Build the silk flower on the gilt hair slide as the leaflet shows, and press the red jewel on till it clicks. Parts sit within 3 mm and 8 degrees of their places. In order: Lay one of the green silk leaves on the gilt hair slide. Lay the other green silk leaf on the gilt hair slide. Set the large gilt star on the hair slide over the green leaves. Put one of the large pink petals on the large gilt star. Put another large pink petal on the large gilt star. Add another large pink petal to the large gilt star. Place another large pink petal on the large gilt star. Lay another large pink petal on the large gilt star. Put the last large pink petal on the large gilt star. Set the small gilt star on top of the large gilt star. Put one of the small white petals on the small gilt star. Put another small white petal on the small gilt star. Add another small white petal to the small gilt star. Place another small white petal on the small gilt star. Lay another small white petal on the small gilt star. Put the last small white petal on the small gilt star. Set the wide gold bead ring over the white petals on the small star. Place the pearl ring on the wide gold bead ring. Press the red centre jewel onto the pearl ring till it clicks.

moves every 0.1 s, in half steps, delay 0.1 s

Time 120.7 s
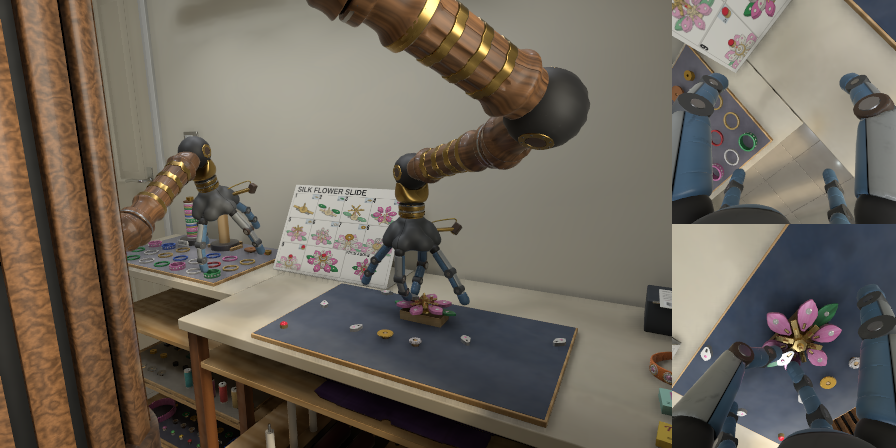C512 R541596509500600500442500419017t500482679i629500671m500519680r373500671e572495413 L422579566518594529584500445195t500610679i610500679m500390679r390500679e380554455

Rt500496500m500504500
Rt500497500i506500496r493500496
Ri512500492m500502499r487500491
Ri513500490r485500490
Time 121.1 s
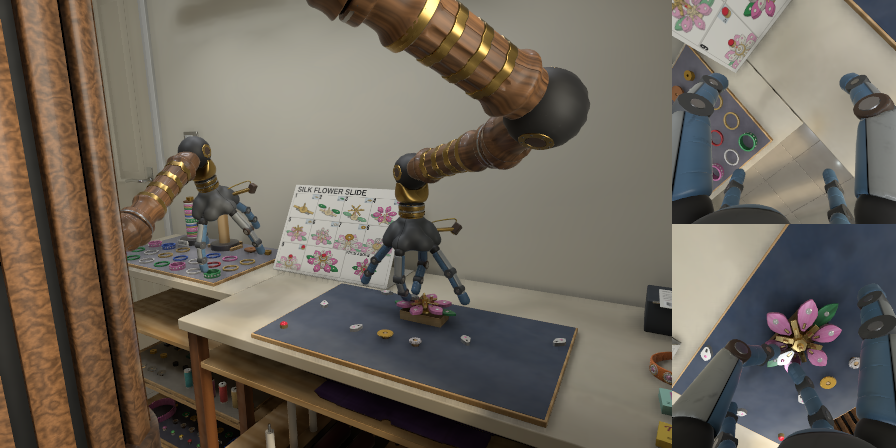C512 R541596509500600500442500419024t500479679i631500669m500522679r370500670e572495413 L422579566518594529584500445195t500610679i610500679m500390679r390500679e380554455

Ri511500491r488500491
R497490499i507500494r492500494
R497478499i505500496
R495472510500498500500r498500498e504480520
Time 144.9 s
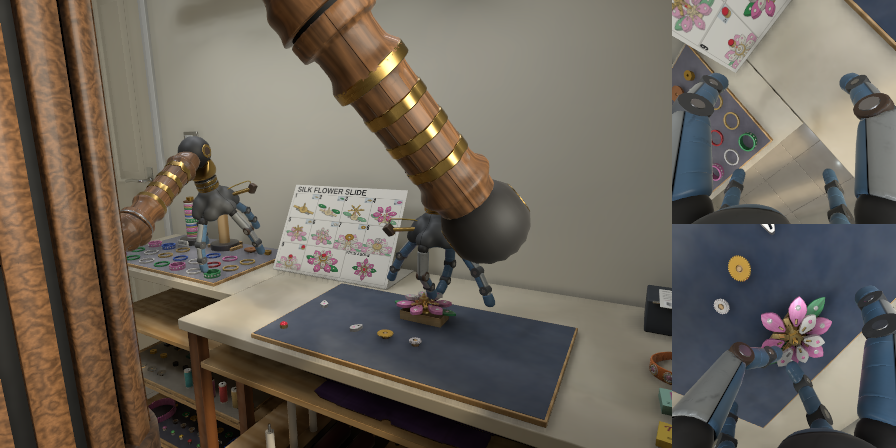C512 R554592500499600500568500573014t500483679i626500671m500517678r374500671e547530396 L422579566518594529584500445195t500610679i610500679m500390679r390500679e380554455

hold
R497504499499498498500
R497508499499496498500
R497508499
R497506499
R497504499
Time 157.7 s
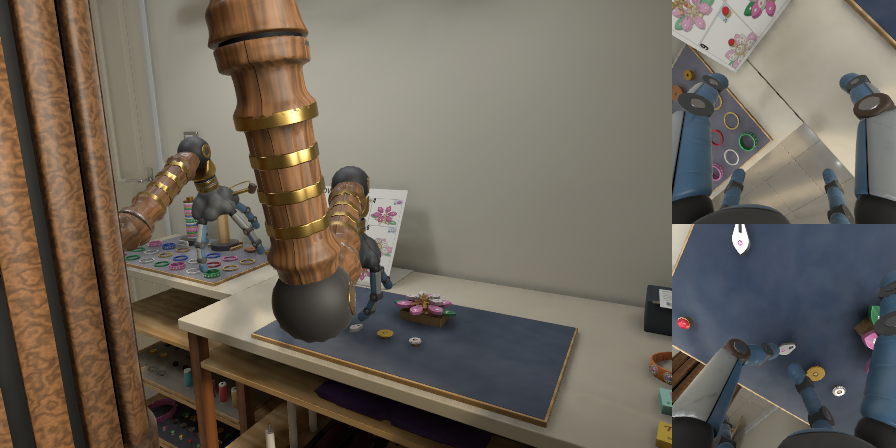C512 R507600492500600500580500440024t500478679i646500658m500522679r355500658e492553391 L422579566519594529584500445195t500610679i610500679m500390679r390500679e380554455

hold
hold
hold
R499514498t500499500m500502500
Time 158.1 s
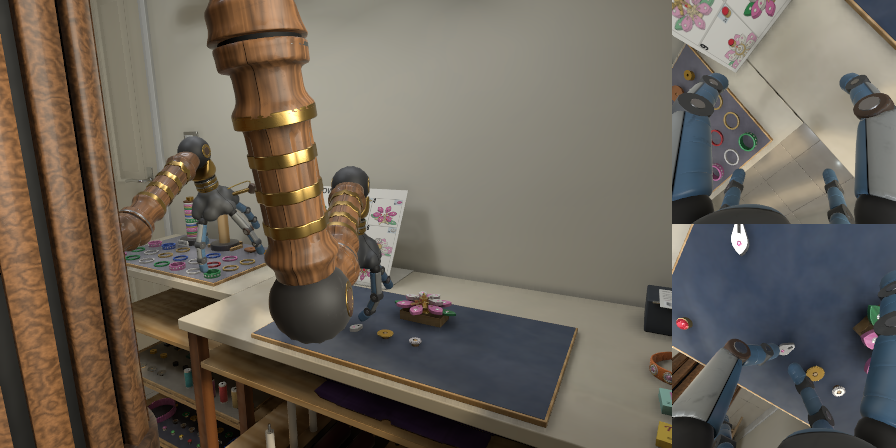C512 R507600492500600500580500439024t500478679i646500658m500522679r355500658e491553391 L422579566519594529584500445195t500610679i610500679m500390679r390500679e380554455

R499528498t500498500m500503500
R499528498
R499520498
R501514497
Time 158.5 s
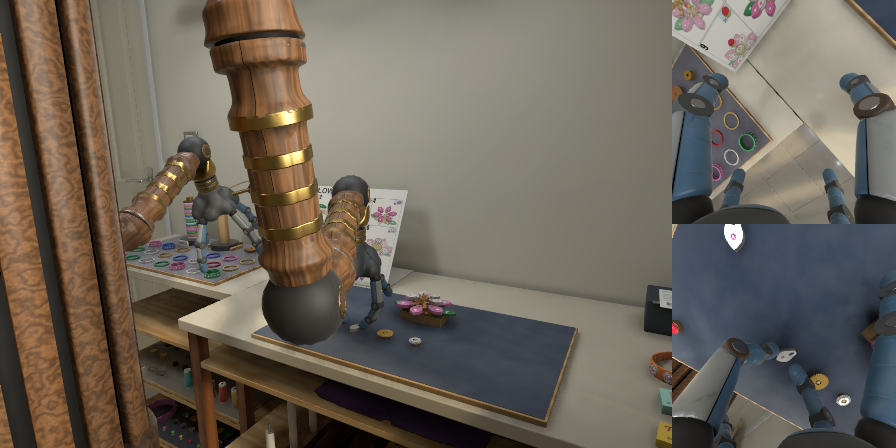C512 R507606492500600500580500439029t500476679i646500658m500524679r355500658e489554391 L422579566519594529584500445195t500610679i610500679m500390679r390500679e380554455

R501508496
hold
R499500498
hold
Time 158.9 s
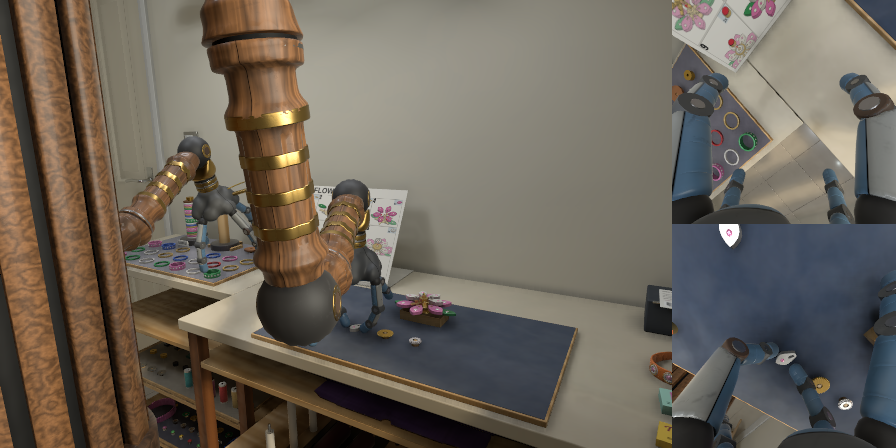C512 R507607492500600500580500439029t500476679i646500658m500525679r355500658e487554390 L422579566519594529584500445195t500610679i610500679m500390679r390500679e380554455

Rt500500499
Rt500504500m500496500
Rt500506500m500494500
Rt500505500
Rt500506500m500493499
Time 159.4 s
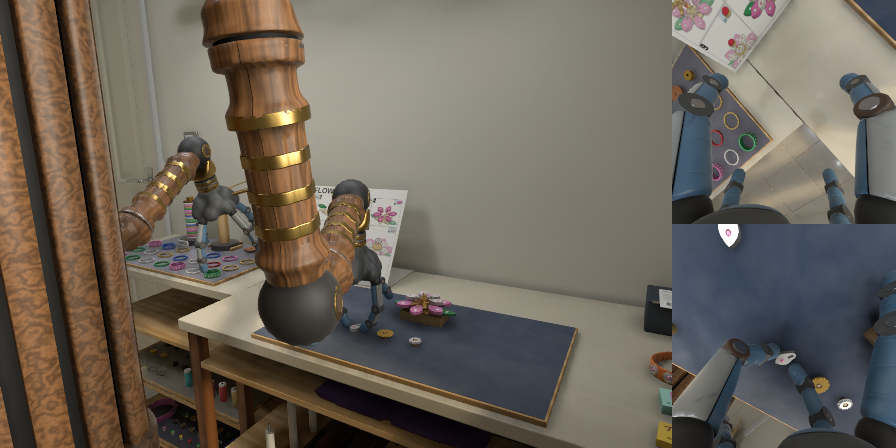C512 R507607492500600500580500439025t500479679i646500658m500523680r355500658e488554391 L422579566519594529584500445195t500610679i610500679m500390679r390500679e380554455

Rt500502499m500494498
Rt500505498i496500504m500492496r503500502
R497498499i493500506m500492496r506500505
R499478498t500504498i492500506m500494497r507500506
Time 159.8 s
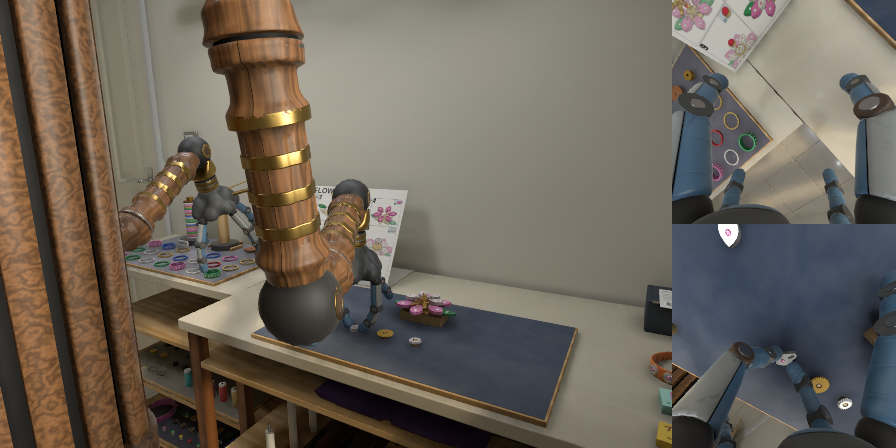C512 R507607492500600500580500439016t500483679i645500658m500518679r355500659e488554391 L422579566519594529584500445195t500610679i610500679m500390679r390500679e380554455

R506456498500502500500t500504498i492500506r504500503
R524436503500504500500i492500506
R549428510500508500500i493500505r501500501e596482524
R576444516500510500500i492500505r503500502e605476527
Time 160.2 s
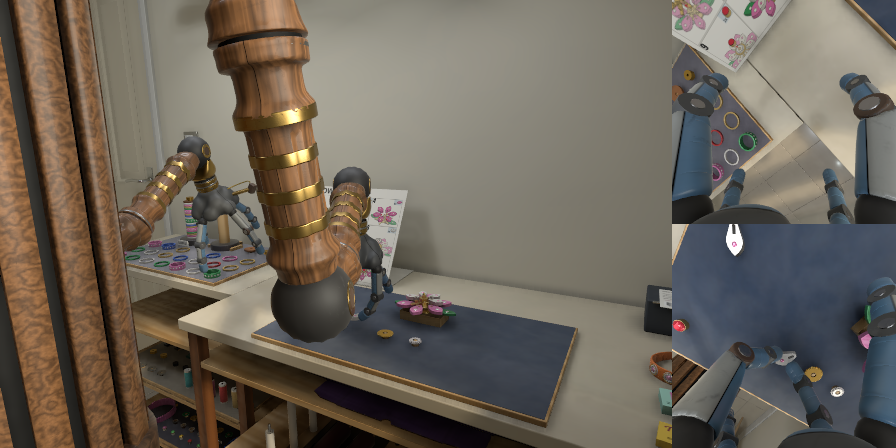C512 R510596493501600500578500438014t500483679i634500667m500517678r364500666e500552393 L422579566519594529584500445195t500610679i610500679m500390679r390500679e380554455

R595468522499512503500
R600488525501512502500i496500503
R598498524501510502500r502500501
R574504516500508500500i498500501r503500502
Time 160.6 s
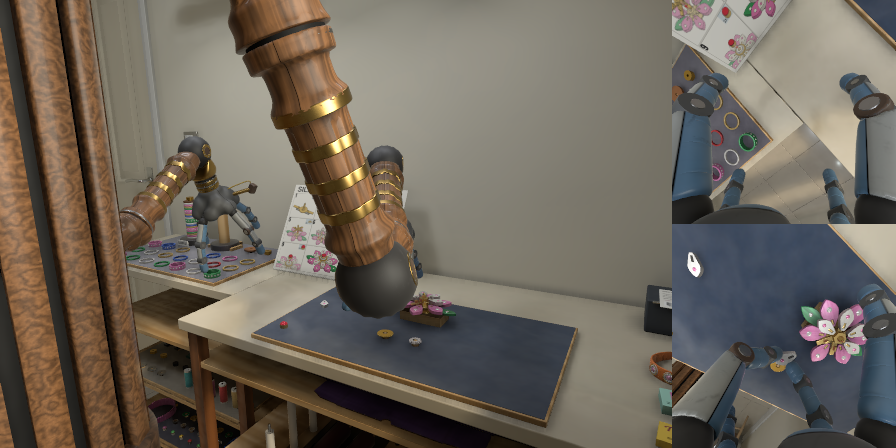C512 R531591498500600500572500431014t500483679i628500671m500517678r367500668e518546399 L422579566518594529584500445195t500610679i610500679m500390679r390500679e380554455

R547508510502506499500
R522506503m500496498r503500502
hold
hold
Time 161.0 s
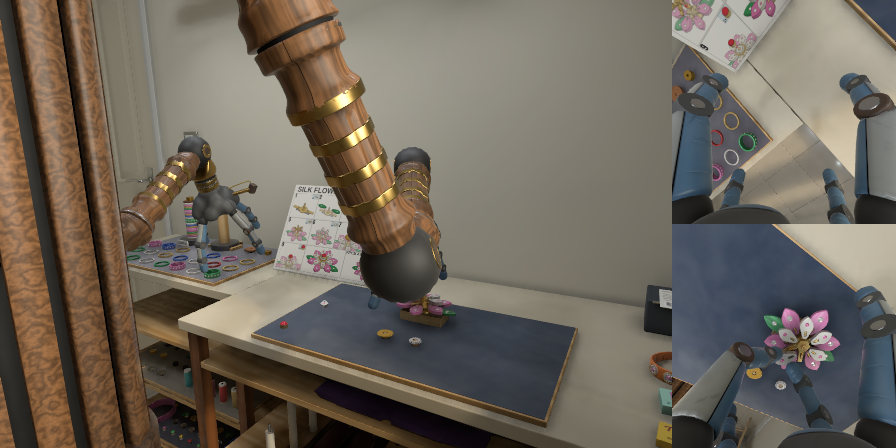C512 R540592500499600499570500429014t500483679i626500672m500517678r370500670e521544401 L422579566518594529584500445195t500610679i610500679m500390679r390500679e380554455

hold
hold
hold
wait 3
R498504501500504500500e507496502
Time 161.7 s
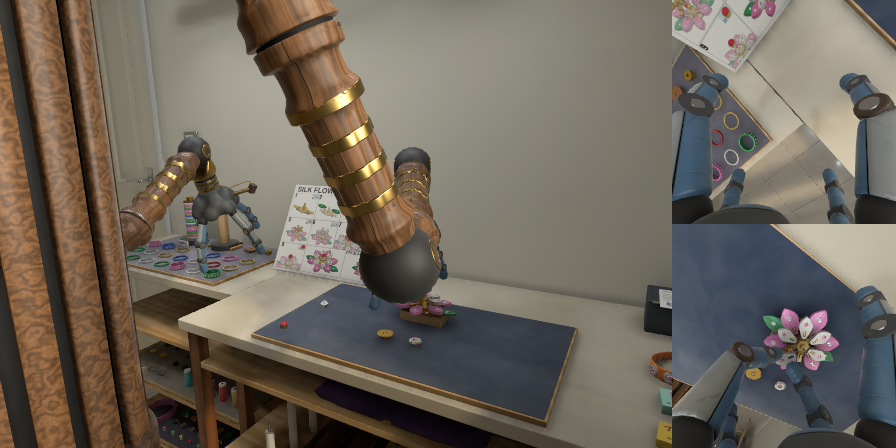C512 R540592500500600500570500429014t500484678i626500671m500517678r371500671e521545400 L422579566519594529584500445195t500610679i610500679m500390679r390500679e380554455

R498510501500506500500e505496503
R499508498e503498501
R499506498
R499504498
